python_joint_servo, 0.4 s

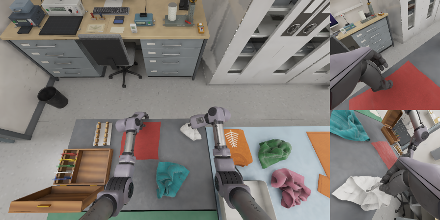R joints 14 6 82 47 -94 -103, 466 -197 918, 19 8 -98, -22 97 4, 0, tips 15 35 125, 21 50 125, 5 49 125, -12 43 56, -28 40 51. L joints 13 -7 70 20 -51 -17, 528 128 862, -8 -28 -96, -97 25 1, 40, tips 15 -19 124, 23 -74 125, 5 -74 125, -11 -40 67, -27 -38 59. Torso joints 647. Base. Camera 220 -2 1737, 41 -1 -91, -3 -100 0
right.servo_j([0.245, 0.101, 1.433, 0.814, -1.643, -1.806])
right.gripper.move(0.000)
right.move_thumb(0.015, 0.035, 0.125)
right.move_index(0.021, 0.050, 0.125)
right.move_middle(0.005, 0.049, 0.125)
right.move_ring(-0.012, 0.043, 0.056)
right.move_little(-0.028, 0.040, 0.051)
left.servo_j([0.222, -0.120, 1.218, 0.346, -0.892, -0.303])
left.gripper.move(0.040)
left.move_thumb(0.015, -0.019, 0.124)
left.move_index(0.023, -0.074, 0.125)
left.move_middle(0.005, -0.074, 0.125)
left.move_ring(-0.011, -0.040, 0.067)
left.move_little(-0.027, -0.038, 0.059)
torso.move(0.647)
base.move(0.000, 0.000, 0.000)

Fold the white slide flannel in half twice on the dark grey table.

right.servo_j([0.260, 0.092, 1.414, 0.804, -1.638, -1.810])
right.move_thumb(0.018, 0.063, 0.113)
right.move_index(0.020, 0.034, 0.119)
right.move_middle(0.005, 0.037, 0.118)
right.move_little(-0.027, 0.039, 0.051)
left.servo_j([0.222, -0.120, 1.218, 0.347, -0.893, -0.304])
left.move_ring(-0.011, -0.039, 0.066)
